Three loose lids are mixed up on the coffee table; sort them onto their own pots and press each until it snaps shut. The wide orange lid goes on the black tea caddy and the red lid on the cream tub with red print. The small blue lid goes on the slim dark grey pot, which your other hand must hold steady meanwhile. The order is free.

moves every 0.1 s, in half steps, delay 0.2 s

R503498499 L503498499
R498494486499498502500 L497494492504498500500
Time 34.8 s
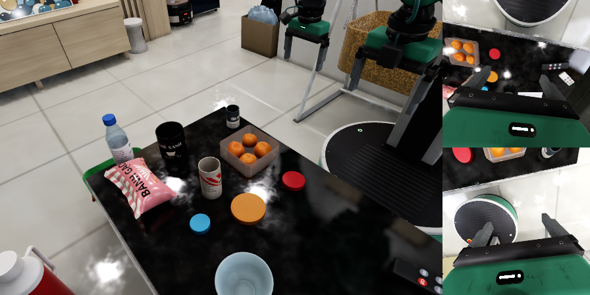C542 R564597453500600499435501576110e594530540 L584579372500600500564500424110e657531316

R494488462499496502475 L491488478510492498470
R490482435498494504500 L483482463516488495500
R487476413496490503500 L476478448522484491500
R484472401496488503500 L471472441527480491500
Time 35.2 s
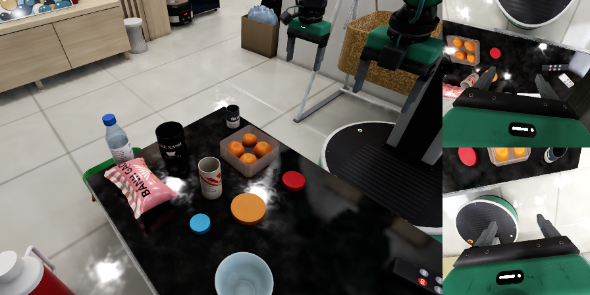C542 R562595445498600498433500574085e591535534 L581577368502600507568504427080e658530314

R484472396496488505500 L469470440527480491500
R484472396496490505500 L470470438527480491500
R481472397496490505500 L470470438527480491500
R482470395496488505500 L470468438527480491500
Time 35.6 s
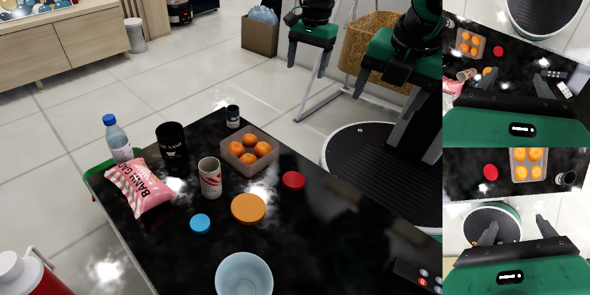C542 R558589422496600495427500568085e583546514 L574571354507596528579512440080e659528311

R484470396496488505500 L469468440527480491500
R483472398496490505500 L467468439527480491500
R483474403494490504500 L467468439527480491500
R487476418496490505500 L467468439527480491500
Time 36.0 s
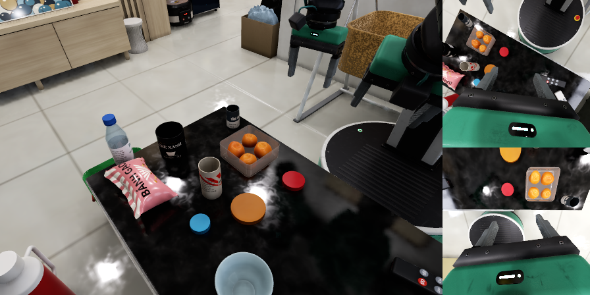C542 R554583399493599492421500561085e576551492 L567564340508587549588516456080e655524310

R492482440496492503500 L466466439527480491500
R494488466 L467468439527480491500
R499494488 L469468445524480492500
L474472454519484494500
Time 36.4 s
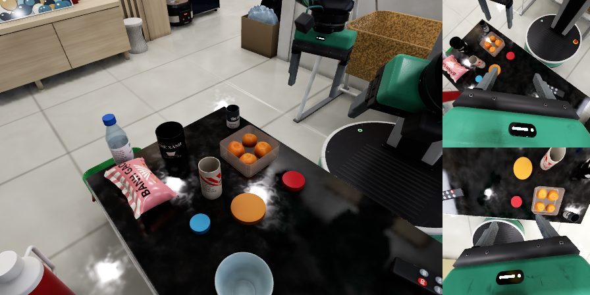C542 R552579385492599489418500557085e572551479 L559558326505573568595517474080e647518309

L481480466516488495500
L490488479
L497494492503498499500
hold
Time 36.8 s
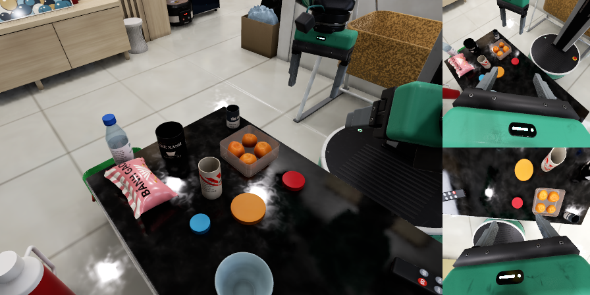C542 R552579385492599489418500557085e572551479 L555553318502565576598515485080e641512310

hold
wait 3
R502498501 L504496502
hold
hold
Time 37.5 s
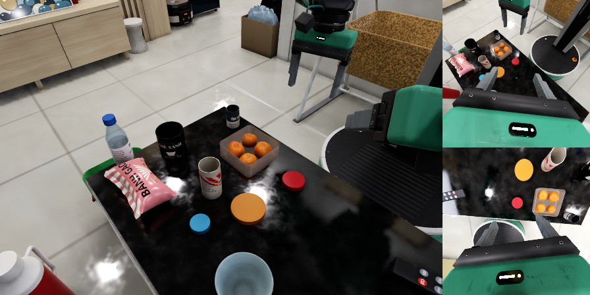C542 R552579385492599489418500557085e572551479 L555553318502564577598515485080e641512310

hold
R502500501 L503500504
R502506501e499508497 L503506504e497502496
R502516501e499518497 L502516501e497512496
R502524501e499528497 L501524498e496522500
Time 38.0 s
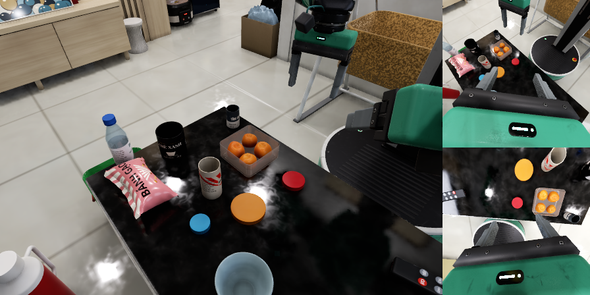C542 R552580385492599489418500557085e572552479 L555554318502564577598515485080e641513309

R502530501e499534497 L502530501e495530502
R502538501e499538497 L501538503e495536502
R500546500e501542498 L501546503e494540504
R500550500e503542499 L502548501e493542505
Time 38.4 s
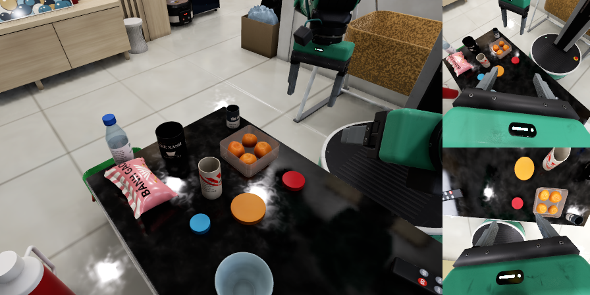C542 R552587385492599489418500557085e572559479 L555562318502564577598515485080e641520309

R502546501e500540500 L502546501e494540504
R502540501e498540499 L502540501e495538502
R501538503e499542497 L502538501e495538502
R502538501e499542497 L502538501e496538500
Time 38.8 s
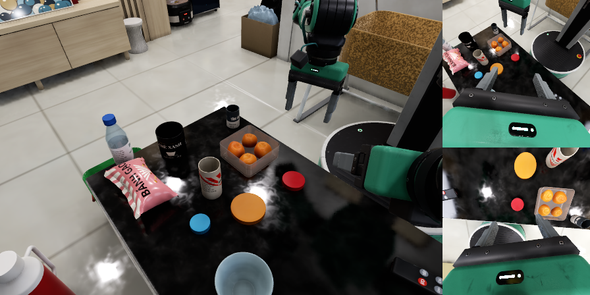C542 R552598385492599489418500557085e573569479 L555572318502564577598515485080e641529310

R502540501e499542497 L502540501e496540503
R500542500e499542497 L502540501e496540503
R500542500e499542497 L503542504e496540503
R502538501e499540497 L502538501e496538503
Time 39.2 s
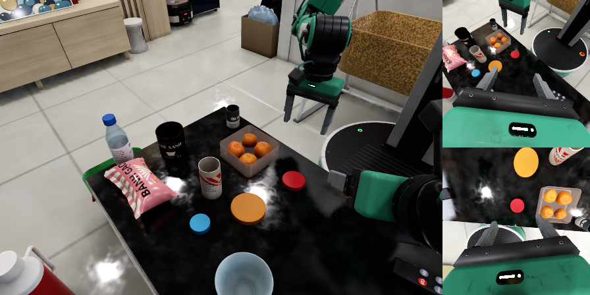C542 R552607385492599489418500557085e573578479 L555582318502564577598515485080e641539310

R502536501e499540497 L502536501e495538502
R502538501e499540497 L502538501e495538502
R500538500e499540497 L502538501e497538501
R500540500e499540497 L502538501e496538503
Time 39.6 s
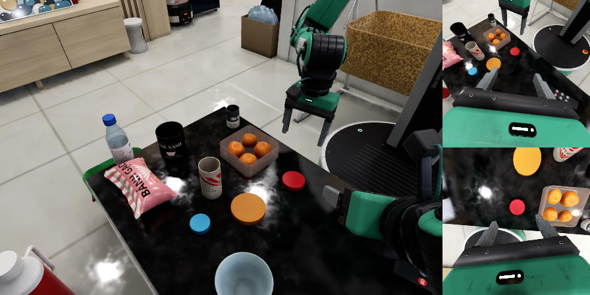C542 R552616385492599489418500557085e573588479 L555591318502564577598515485080e641548310

R502542501e501540498 L502540501e495538502
R502538501e499540497 L501538503e495538502
R502536501e499540497 L502536501e497538501
R501538503e498540499 L502538501e497538501
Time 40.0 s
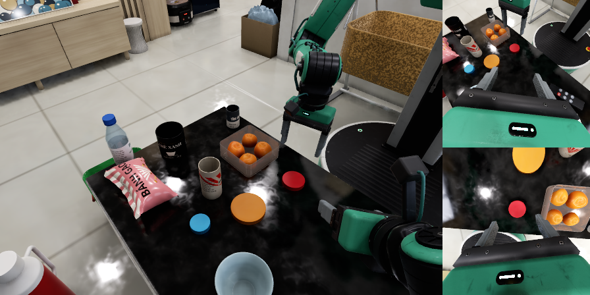C542 R552626385492599489418500557085e573597479 L555600318502564577598515485080e641557310

R501542503e500542500 L502540501e496540503
R500542500e499542497 L502540501e496540503
R500540500e499542497 L502540501e496540503
R502538501e499542497 L502540501e496540503
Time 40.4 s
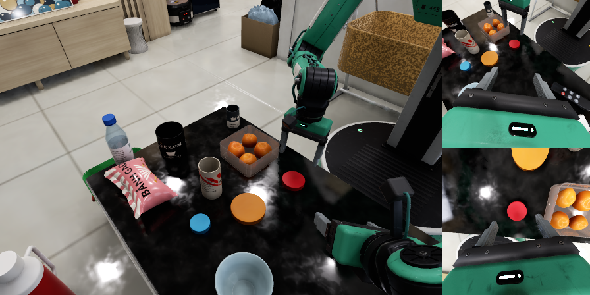C542 R552635385492599489418500557085e573606479 L555609318502564577598515485080e641566310

R502538501e499542497 L502540501e496540503
R500538500e499542497 L502538501e497538501
R500536500e497540496 L502534501e497538501
R502528501e495540496 L502526501e498536499
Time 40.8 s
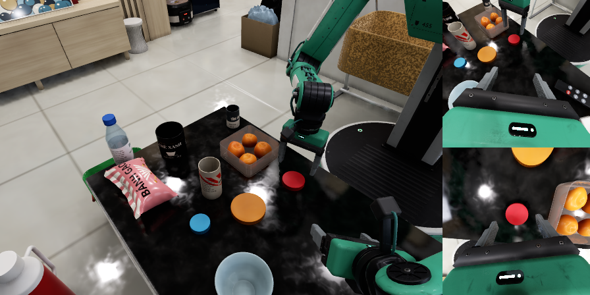C542 R552644385492599489418500557085e573615479 L555618318502564577598515485080e641576309

R502518501e497528496 L501518503e498526499
R500510500e499514497 L502508501e497512501
L502502501
hold
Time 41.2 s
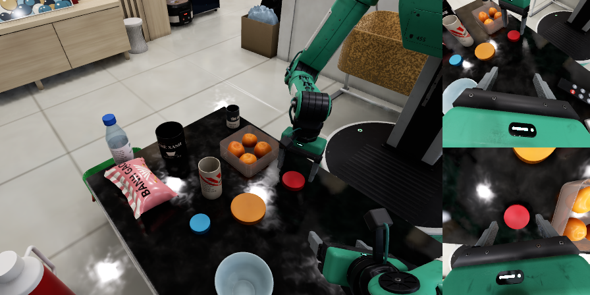C542 R552649385492599489418500557085e572621479 L555623318502564577598515485080e641582309

hold
hold
R502518501
R500536500
R499542502
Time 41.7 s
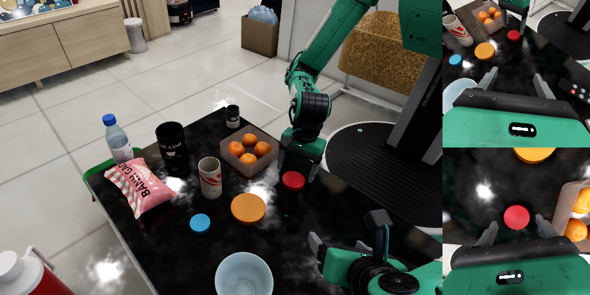C542 R552649385492599489418500557085e573622479 L555623318502564577598515485080e641582309

R502536501
R502522501
hold
hold
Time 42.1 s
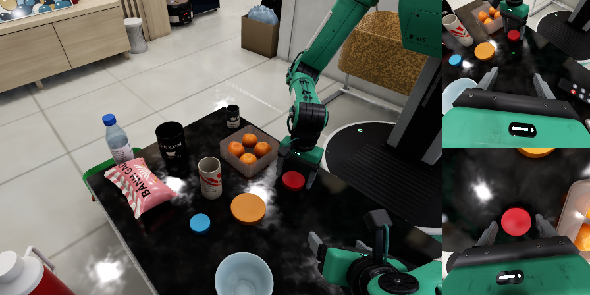C542 R552658385492599489418500557085e574622480 L555623318502564577598515485080e641582309

R500498500499500502468
hold
hold
hold
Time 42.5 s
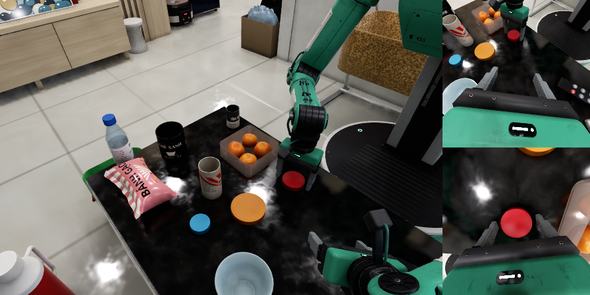C542 R552658385492599488418500557069e574622481 L555623318502564577598515485080e641582309

hold
hold
R493480501
R480458499
R460444496
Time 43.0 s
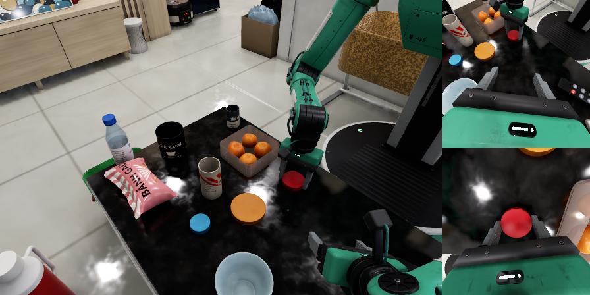C542 R551656385491599488418500557066e574622480 L555623318502564577598515485080e641582309

R440438491
R429434490
R428432492
R424432492
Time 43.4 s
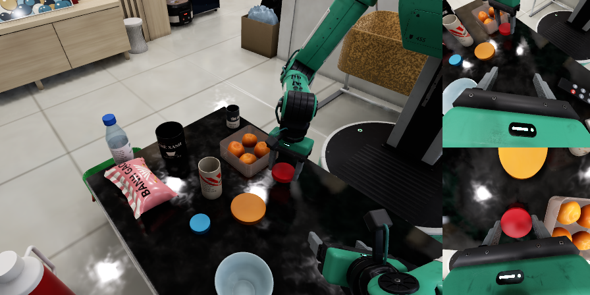C542 R539643383492599488418500557066e565618475 L555623318502564577598515485080e641582309

R421436493
R418444491
R413452491
R410460489
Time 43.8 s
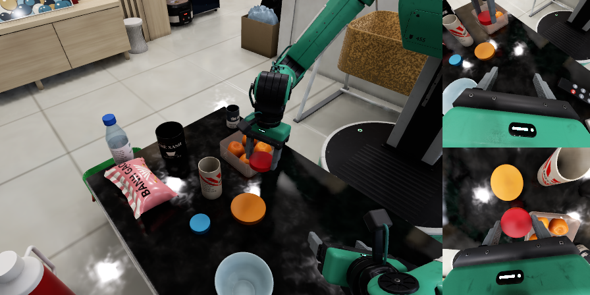C542 R522630381492599489418500557066e554611468 L555623318502564577598515485080e641582309

R407466490
R410472489
R416478490
R433482492
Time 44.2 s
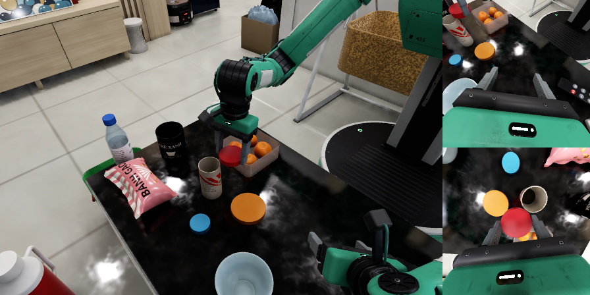C542 R501623378492599489418500557066e544602462 L555623318502564577598515485080e641582309

R453486495
R479492498
hold
R502500501
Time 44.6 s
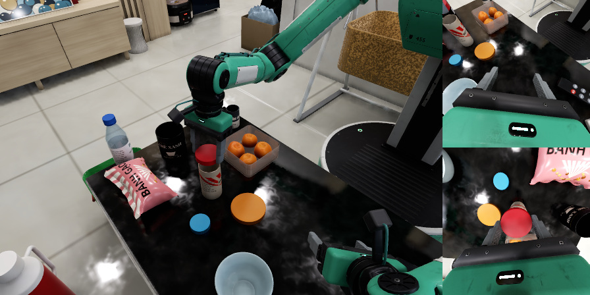C542 R490620377492599489418500557066e540597458 L555623318502564577598515485080e641582309

hold
R502502501
R505516504
R507530508
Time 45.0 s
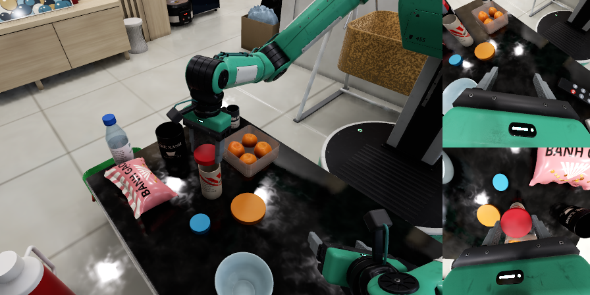C542 R490620377491599489418499557066e540597458 L555623318502564577598515485080e641582309

R505532507
R501528503
R502526501
R503522499
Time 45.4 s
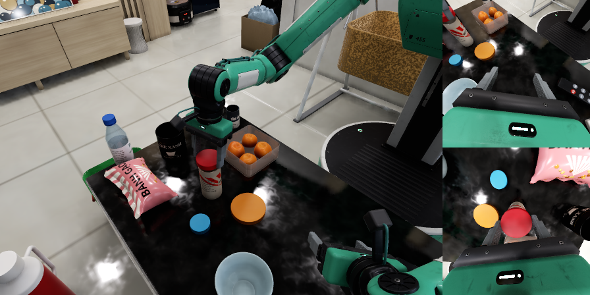C542 R490627378491599489418499557066e542599460 L555623318502564577598515485080e641582309

R502512501
R502502501
hold
hold
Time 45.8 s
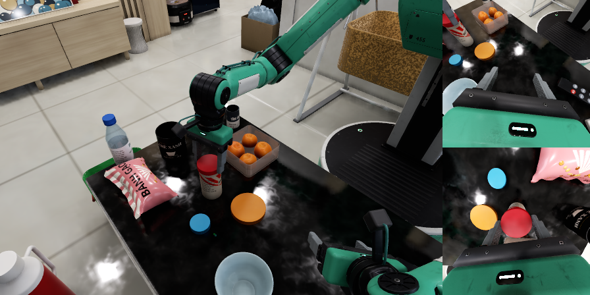C542 R491631378491599489418499557066e543600461 L555623318502564577598515485080e641582309

hold
hold
R501496498
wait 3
R502506501
R502516501
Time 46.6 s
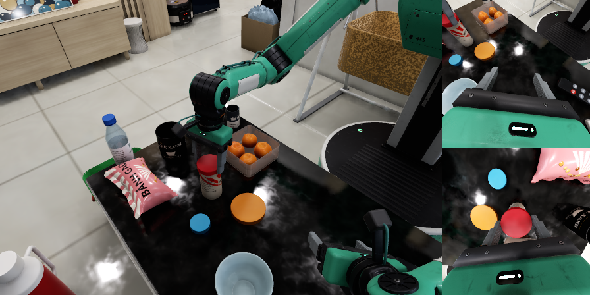C542 R491631378491599489418499557066e543600460 L555623318502564577598515485080e641582309

R502520501
R502526501
R502526501
hold
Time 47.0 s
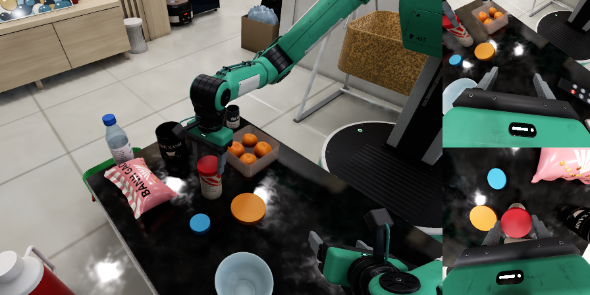C542 R490632377491599488418499557066e543601461 L555623318501564577598515485080e641582309

hold
hold
R503512504
R503502504501500498520
R502500501
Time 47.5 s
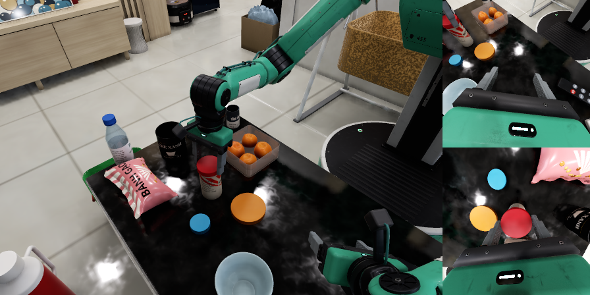C542 R490632378491599488418499557066e543601461 L555623318502564577598515485080e641582309

hold
hold
R502492501
R505476498 L502498501
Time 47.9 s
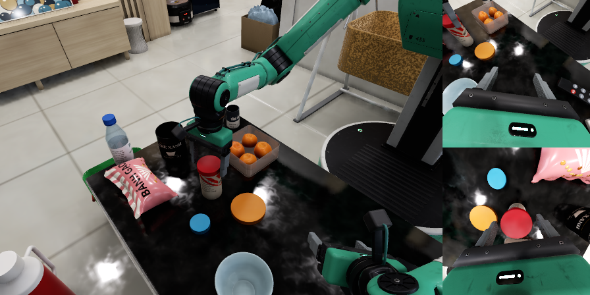C542 R491632377491599488418500557086e543601461 L555623318502564577598515485080e641582309

R512460493500500500524
R538464476
R566478457
R579492448
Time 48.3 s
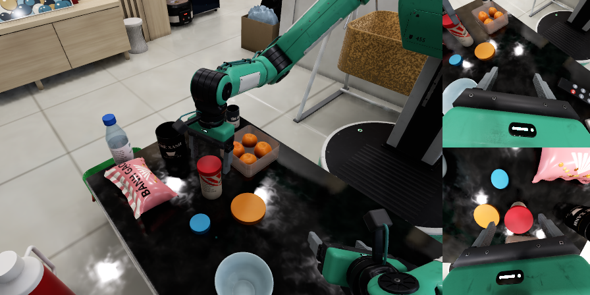C542 R494626375492599488418500557110e543600459 L555623318502564577598515485080e641582309

R582502447
R572528453
R559554462
R537574478
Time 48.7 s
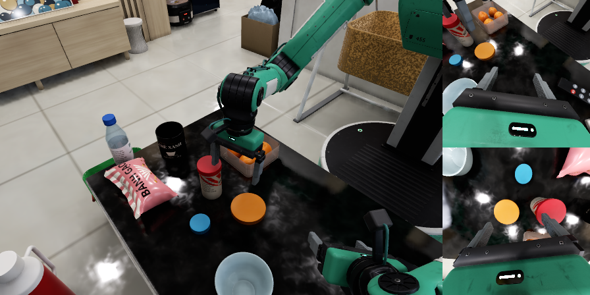C542 R511628364491599488418500557110e549605452 L555623318502564577598515485080e641582309

R515580492
R505568498
R502546501
R502522501
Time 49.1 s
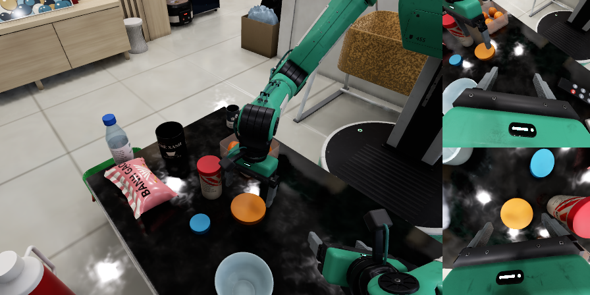C542 R516644361492599489418500557110e555609452 L555623318502564577598515485080e641582309

hold
hold
hold
R499520502
R502542501
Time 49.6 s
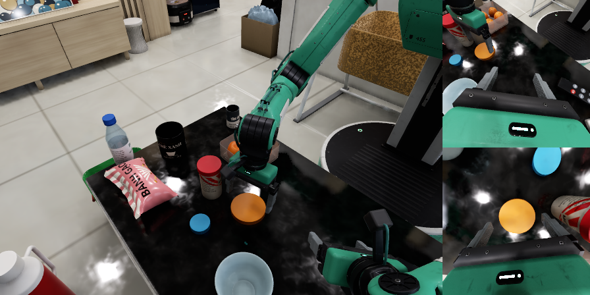C542 R517647361492599488418500557110e556610452 L555623318502564577598515485080e641582309

R502546501
R502540501
R502522501
hold
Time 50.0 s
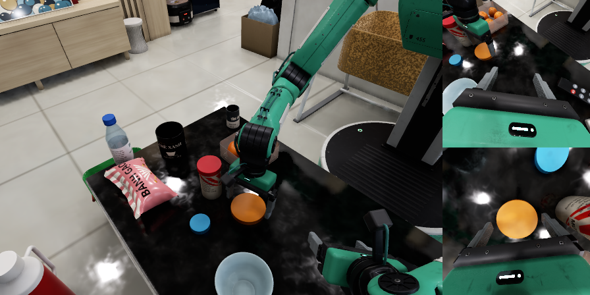C542 R516656361492599488418500557110e558611452 L555623318502564577598515485080e641582309

R500498500
R500498500500498500474
hold
hold
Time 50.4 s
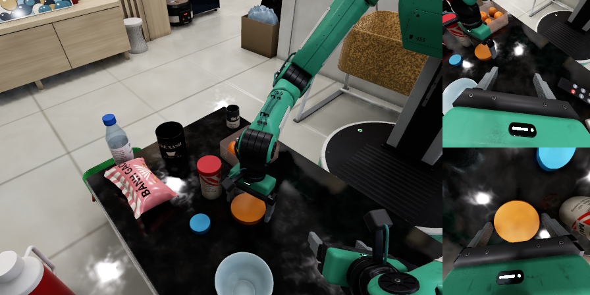C542 R516658361492599488417500556100e558612452 L555623318502564577598515485080e641582309

hold
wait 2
R502474501
R502448501
R500422500
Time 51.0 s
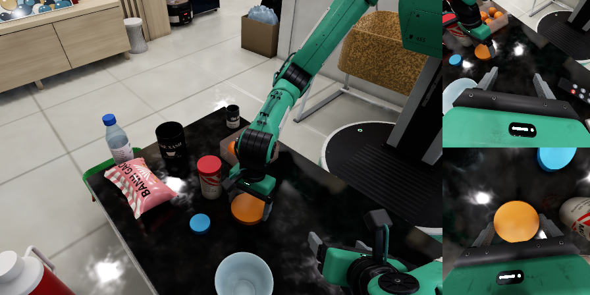C542 R517656361492599488417500556096e558611452 L555623318502564577598515485080e641582309

R500406500
R496398505
R488400514
R470416534
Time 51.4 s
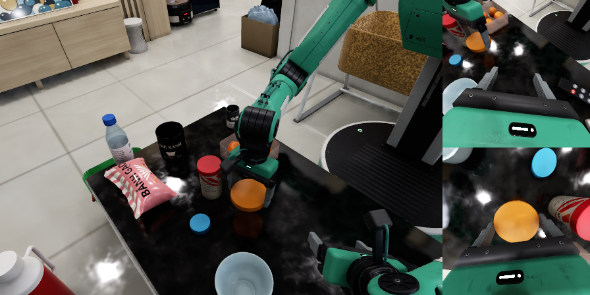C542 R516636361492599488417500556096e553608451 L555623318502564577598515485080e641582309

R450434551
R435462564
R429484572
R427496576
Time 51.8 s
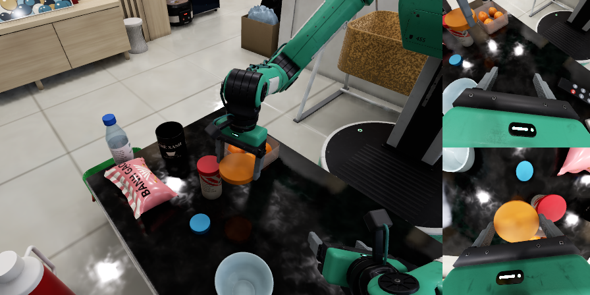C542 R506622371492599488417500556096e546603456 L555623318502564577598515485080e641582309

R427498576
R428498574
R428498574
R426498573
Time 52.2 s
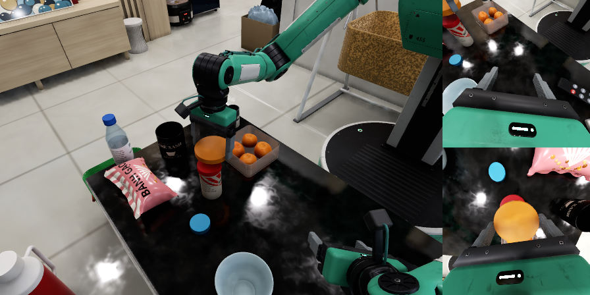C542 R489622388492599488417500556096e541599468 L555623318502564577598515485080e641582309

R426498573
R427498576
R430498575
R431498573
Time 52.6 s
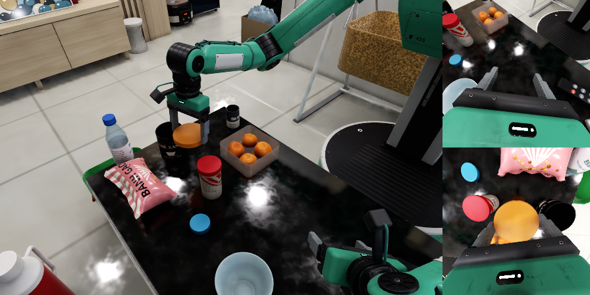C542 R472622404492599488417500556096e537594477 L555623318502564577598515485080e641582309

R436496567
R449496553
R464496536
R484498519
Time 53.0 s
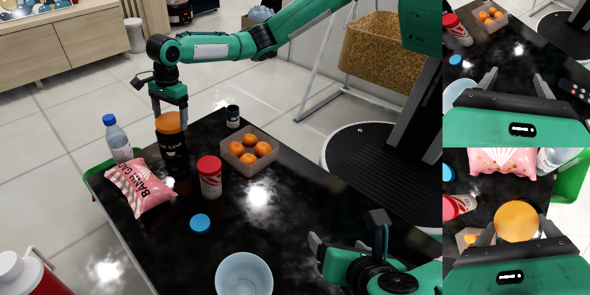C542 R458622418492599488417500556096e533589482 L555623318502564576598515485080e641582309

R497496505
hold
hold
R504516502
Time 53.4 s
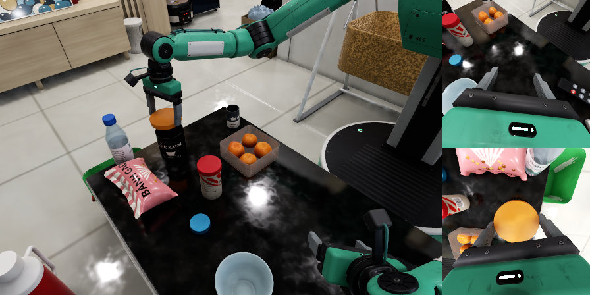C542 R456622420492599489417500556096e533588482 L555623318502564577598515485080e641582309

R505534504
R505540504
R504534502
R502526501
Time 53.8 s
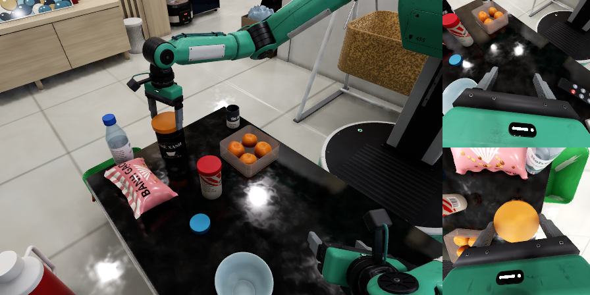C542 R456629421492599489417500556096e534590483 L555623318502564576598515485080e641582309

R502522501
R503512499
hold
hold
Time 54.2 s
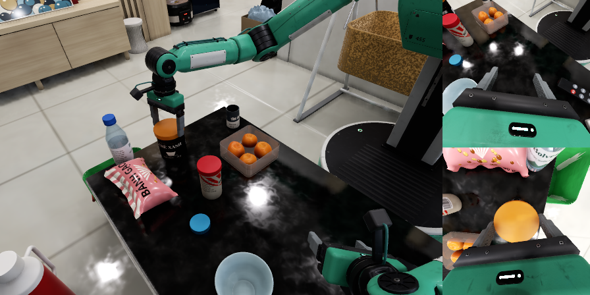C542 R456634421492599489417500556096e535591483 L555623318502564576598515485080e641582309

R502496501
R502498501
R502506501
R502514501
R503518499
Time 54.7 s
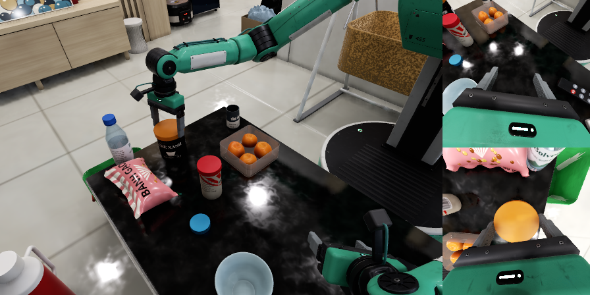C542 R456635421492599489417500556096e535591483 L555623318502564576598515485080e641582309

R503522499
R502524501
R502522501
hold
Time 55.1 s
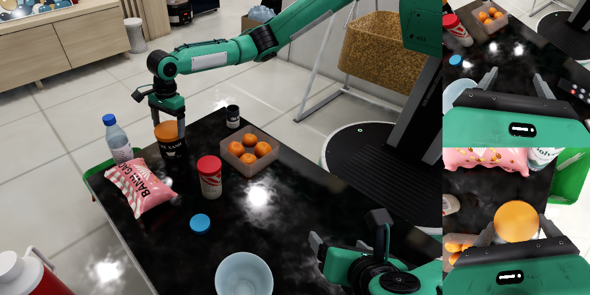C542 R456635421491599488417500556096e535592482 L555623318501564577598515485080e641582309

hold
R502512501
R502502501501500498515
R502500501
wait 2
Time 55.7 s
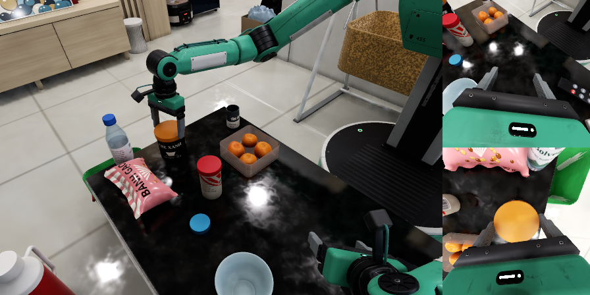C542 R456636421492599488417500556110e535592482 L555623318502564577598515485080e641582309

R504490502
R507474504
R514456507499500502460
R541458525499500502460
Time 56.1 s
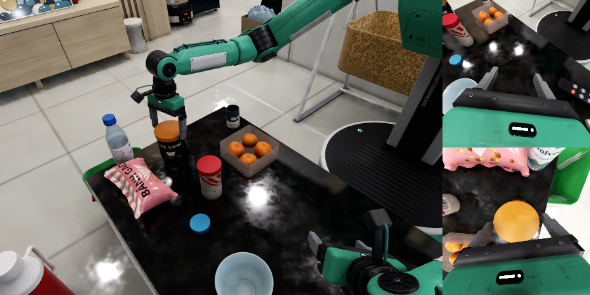C542 R456635421492599489417500556110e535591483 L555623318502564576598515485080e641582309

R571472546500500500470
R586484556
R590492557
R590502557
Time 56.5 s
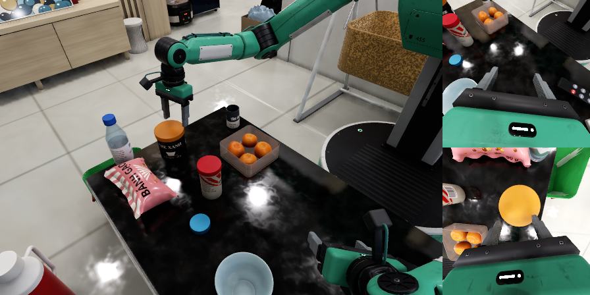C542 R467627429491599488417499556068e541594498 L555623318502564577598515485080e641582309

R590510557
R590512557
R590512557
R586512556
